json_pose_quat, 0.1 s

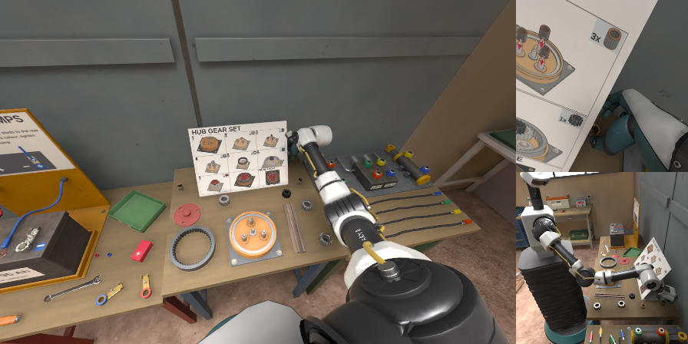R 580 -541 56, 10 21 -97, 90 -43 0, 41, tips 15 19 124, 24 75 125, 6 75 125, -9 40 66, -22 39 59. Base. Camera 100 -49 648, 57 -39 -72, -53 -85 4
{"arm": {"position": [0.580, -0.541, 0.056], "rotation": [0.063, -0.840, -0.530, -0.096], "gripper": 0.041, "thumb": [0.015, 0.019, 0.124], "index": [0.024, 0.075, 0.125], "middle": [0.006, 0.075, 0.125], "ring": [-0.009, 0.040, 0.066], "little": [-0.022, 0.039, 0.059]}, "base": [0.000, 0.000, 0.000]}

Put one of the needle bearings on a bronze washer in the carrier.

{"arm": {"position": [0.578, -0.541, 0.052], "rotation": [0.082, -0.830, -0.539, -0.121], "index": [0.024, 0.074, 0.125], "little": [-0.021, 0.039, 0.059]}}
